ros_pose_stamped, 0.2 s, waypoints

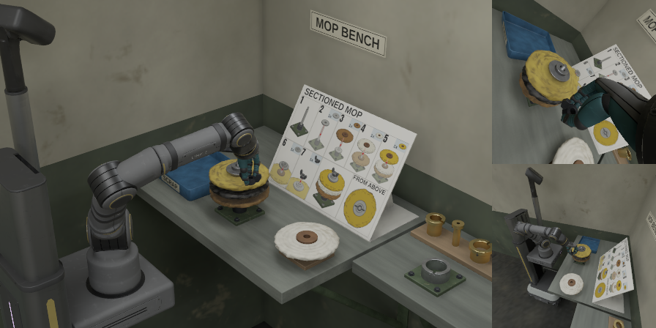R 394 -131 172, 1 0 -100, 84 54 1, 17, tips 13 23 104, 17 51 106, 4 53 106. Base. Camera -678 -1549 1180, 53 70 -48, 79 -61 -2
pose: {position: {x: 0.3939, y: -0.1305, z: 0.1717}, orientation: {x: 0.480, y: 0.877, z: 0.002, w: 0.005}}
gripper: {position: 0.0167}
thumb: {thumb_x: 0.0127, thumb_y: 0.0230, thumb_z: 0.1041}
index: {index_x: 0.0175, index_y: 0.0512, index_z: 0.1055}
middle: {middle_x: 0.0035, middle_y: 0.0535, middle_z: 0.1055}
base: {forward: 0.0000, left: 0.0000, turn_left: 0.000}

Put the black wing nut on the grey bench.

pose: {position: {x: 0.3807, y: -0.1621, z: 0.1172}, orientation: {x: 0.493, y: 0.870, z: -0.002, w: 0.002}}
gripper: {position: 0.0020}
thumb: {thumb_x: 0.0137, thumb_y: 0.0382, thumb_z: 0.0994}
index: {index_x: 0.0169, index_y: 0.0414, index_z: 0.1021}
middle: {middle_x: 0.0039, middle_y: 0.0476, middle_z: 0.1032}
base: {forward: 0.0000, left: 0.0001, turn_left: 0.000}
